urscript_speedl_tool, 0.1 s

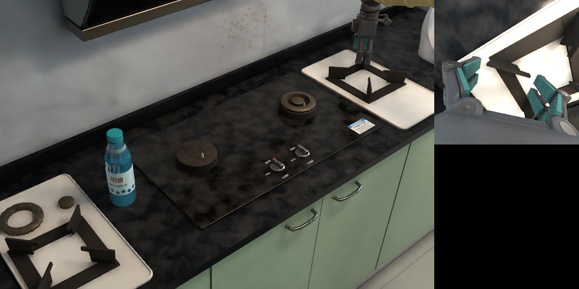R 522 986 1763, 0 100 0, -12 0 -99, 100. Base. Camera 1040, 0 62 78, 100 0 0

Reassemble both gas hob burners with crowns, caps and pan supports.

speedl(in_tool([0.002, -0.004, 0.018, 0.00, 0.00, 0.00]), a=5)
rq_move(27)
set_base([0.000, 0.000, 0.00])
